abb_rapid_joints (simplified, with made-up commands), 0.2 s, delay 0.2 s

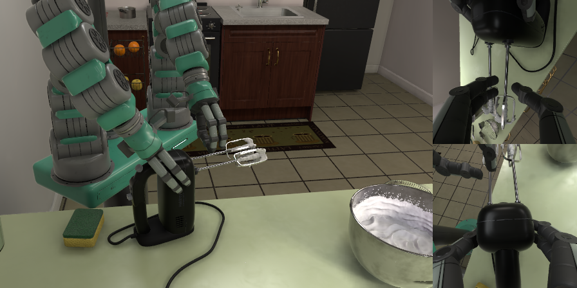R joints 39 2 0 27 35 24 -20, 477 -328 149, 29 46 -84, 85 -53 0, 72, tips 0 -45 145, 12 44 147, -12 45 146. L joints -48 3 -1 27 -21 9 32, 508 -213 175, 54 -35 -76, -65 41 -64, 21, tips 0 20 145, 12 -18 146, -12 -18 146. Camera 925 -913 612, -45 76 -47, 85 52 3
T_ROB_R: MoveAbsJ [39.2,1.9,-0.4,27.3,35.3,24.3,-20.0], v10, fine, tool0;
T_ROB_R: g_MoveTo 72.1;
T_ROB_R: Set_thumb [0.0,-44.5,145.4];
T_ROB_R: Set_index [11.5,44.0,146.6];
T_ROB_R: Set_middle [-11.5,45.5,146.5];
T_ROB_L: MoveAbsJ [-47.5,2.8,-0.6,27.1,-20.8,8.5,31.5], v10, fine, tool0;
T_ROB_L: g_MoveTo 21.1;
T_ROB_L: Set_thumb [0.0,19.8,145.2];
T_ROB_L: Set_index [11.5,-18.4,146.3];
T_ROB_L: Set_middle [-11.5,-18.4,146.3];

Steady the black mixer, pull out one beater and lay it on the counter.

T_ROB_R: g_MoveTo 57.3;
T_ROB_R: Set_thumb [0.0,-14.8,139.6];
T_ROB_R: Set_index [11.5,21.3,143.5];
T_ROB_R: Set_middle [-11.5,21.1,143.5];
T_ROB_L: MoveAbsJ [-46.8,3.3,-0.9,27.2,-20.6,7.9,31.7], v40, fine, tool0;
T_ROB_L: g_MoveTo 21.4;
T_ROB_L: Set_thumb [0.0,20.6,145.2];
T_ROB_L: Set_index [11.5,-18.2,146.1];
T_ROB_L: Set_middle [-11.5,-18.2,146.1];
